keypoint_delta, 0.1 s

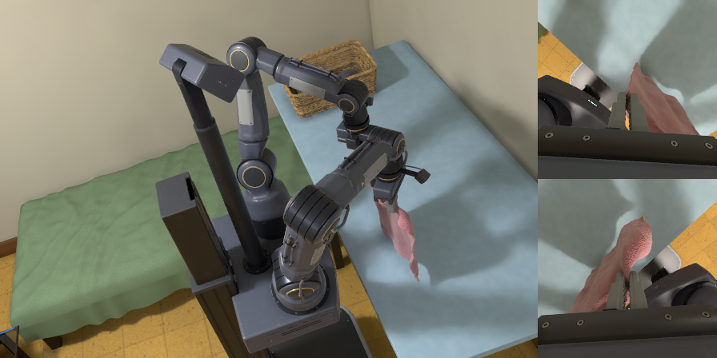R 74 1122 1002, 0 100 2, -46 2 -89, 5. L 21 1125 1193, 1 100 -2, 84 -2 -55, 4. Base. Camera 2201, -15 68 71, 98 22 0

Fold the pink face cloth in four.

R490486504498500490502499498 L489487513492500507500499502
